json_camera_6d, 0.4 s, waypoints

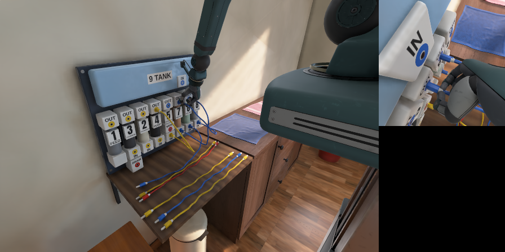R -35 -99 855, -68 67 29, 59 27 76, 0, tips 17 38 106, 19 54 107, 6 45 63. Camera 550, -2 -89 -45
{"arm": {"position": [-0.035, -0.099, 0.855], "rotation": [-0.432, -0.689, 0.582, 0.591, 0.271, 0.760], "gripper": 0.000, "thumb": [0.017, 0.038, 0.106], "index": [0.019, 0.054, 0.107], "middle": [0.006, 0.045, 0.063]}}

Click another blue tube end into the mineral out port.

{"arm": {"position": [-0.035, -0.098, 0.856], "rotation": [-0.430, -0.698, 0.573, 0.587, 0.266, 0.765], "gripper": 0.022, "thumb": [0.015, 0.011, 0.124], "index": [0.015, 0.082, 0.125], "middle": [0.006, 0.043, 0.072]}}
